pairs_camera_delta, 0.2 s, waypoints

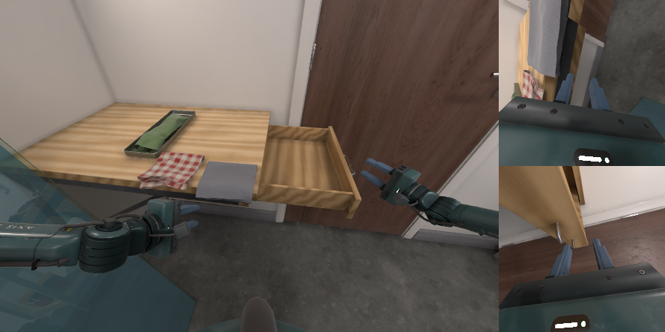R 388 7 637, -53 -53 67, 1 -79 -62, 41. L -144 127 497, 39 1 92, -9 100 3, 31. Base. Head 2 38. Camera 1181, 0 -79 -61

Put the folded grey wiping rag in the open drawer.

R: position x=-5 y=-23 z=-36 rotation rx=+0.0 ry=+0.3 rz=+0.2 grip=+3 | L: position x=+0 y=+0 z=+0 rotation rx=+0.0 ry=-0.1 rz=+0.0 | base forward=+0 left=+0 turn_left=+0.0 | head pan=+0.1 tilt=+0.0
